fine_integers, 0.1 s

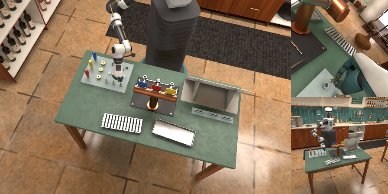R 411 -530 92, 6 -2 -100, 97 -24 6, 0, tips 15 37 124, 17 54 125, 6 44 65, -10 41 58, -22 41 52. Base. Camera 1275 -680 1552, -42 17 -89, 27 96 6
41088,-52953,9231,24331,19055,586,0,1480,3670,12400,1662,5441,12516,638,4369,6532,-986,4114,5751,-2159,4084,5242,0,0,0

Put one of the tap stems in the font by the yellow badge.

42715,-51292,14124,23883,19500,529,35,1589,4714,12035,1771,4479,12175,636,4415,6356,-989,4175,5626,-2150,4160,5148,1,5,-1
